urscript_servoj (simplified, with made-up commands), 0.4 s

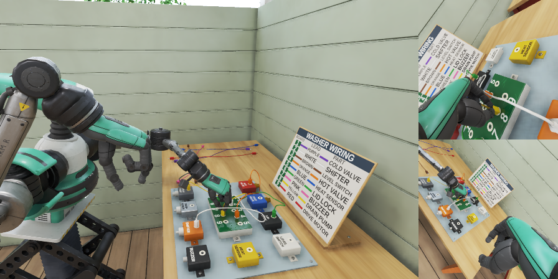R joints 100 73 -32 93 100 -110 -5, 414 -388 378, 1 0 -100, 85 52 1, 15, tips 15 26 125, 15 68 125, 7 44 74, -10 40 66, -21 39 59. L joints 92 18 -83 86 43 -73 51, 616 -30 71, 15 13 -98, -94 32 -10, 0, tips 14 -41 124, 16 -56 126, 7 -44 70, -10 -41 63, -21 -40 56. Torso joints 205. Base. Camera 557 -797 594, 1 95 -32, 100 -2 0
right: servoj([1.7401, 1.2704, -0.5649, 1.6223, 1.7474, -1.9208, -0.0938])
right: rq_move(214)
right: set_thumb([0.015, 0.026, 0.125])
right: set_index([0.015, 0.068, 0.125])
right: set_middle([0.007, 0.044, 0.074])
right: set_ring([-0.010, 0.040, 0.066])
right: set_little([-0.021, 0.039, 0.059])
left: servoj([1.6114, 0.3135, -1.4555, 1.5082, 0.7589, -1.2775, 0.8899])
left: rq_move(255)
left: set_thumb([0.014, -0.041, 0.124])
left: set_index([0.016, -0.056, 0.126])
left: set_middle([0.007, -0.044, 0.070])
left: set_ring([-0.010, -0.041, 0.063])
left: set_little([-0.021, -0.040, 0.056])
set_torso([0.205])
set_base([0.000, 0.000, 0.0000])

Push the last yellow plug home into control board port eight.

right: servoj([1.7437, 1.2702, -0.5632, 1.6226, 1.7483, -1.9240, -0.0923])
right: set_middle([0.006, 0.044, 0.074])
left: servoj([1.6384, 0.2729, -1.4282, 1.4432, 0.8457, -1.3369, 0.8270])
left: rq_move(227)
left: set_thumb([0.015, -0.027, 0.124])
left: set_index([0.015, -0.067, 0.125])
left: set_middle([0.007, -0.043, 0.073])
left: set_little([-0.021, -0.040, 0.058])
